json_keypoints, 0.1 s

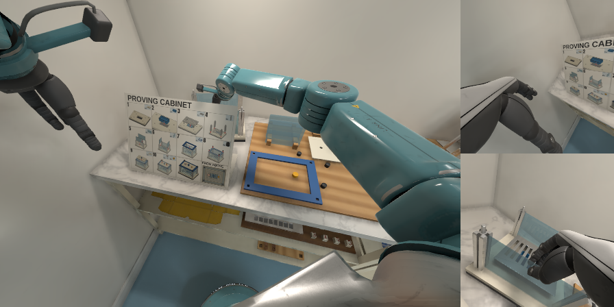R 743 -191 150, 14 24 -96, 92 -38 4, 0, tips 15 39 124, 24 53 125, 7 53 125. L 458 140 343, 0 0 -100, -82 -57 0, 96, tips 15 12 123, 21 -106 124, 4 -106 125. Base. Head -22 46. Camera 157 -30 509, 65 -26 -72, -37 -93 0
{"right": {"points": [726.9, -219.7, 265.4, 734.1, -187.0, 149.7, 752.6, -194.7, 150.4], "thumb": [15.3, 39.1, 123.8], "index": [24.1, 53.4, 124.9], "middle": [6.9, 53.2, 125.0]}, "left": {"points": [457.7, 139.9, 463.0, 410.4, 106.7, 342.9, 505.5, 173.2, 343.1], "thumb": [15.2, 12.3, 123.0], "index": [21.1, -105.6, 124.2], "middle": [4.1, -106.2, 125.3]}, "base": [0.0, 0.0, 0.000], "head": [-0.381, 0.798]}

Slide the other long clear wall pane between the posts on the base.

{"right": {"points": [726.9, -219.5, 266.3, 734.0, -186.7, 150.6, 752.5, -194.4, 151.3], "thumb": [15.2, 37.8, 123.9], "index": [24.0, 54.5, 125.0], "middle": [6.8, 54.3, 125.2]}, "left": {"points": [457.6, 140.0, 463.1, 410.3, 106.8, 342.9, 505.4, 173.3, 343.2], "thumb": [15.1, 12.0, 123.1], "index": [21.0, -105.5, 124.3]}, "base": [0.2, 0.1, 0.000]}
